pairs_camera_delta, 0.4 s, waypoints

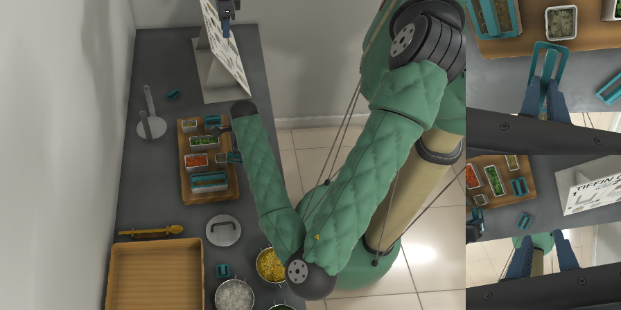R -23 -394 1301, 1 59 81, -14 -80 58, 30. L 34 3 1380, 1 59 81, 18 -80 58, 11. Base. Camera 2017, -1 -59 -81

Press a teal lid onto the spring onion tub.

R: position x=+0 y=+0 z=+0 | L: position x=-100 y=-67 z=+33 rotation rx=+0.0 ry=-8.3 rz=-10.8 grip=-11 | base forward=+0 left=+0 turn_left=+0.0
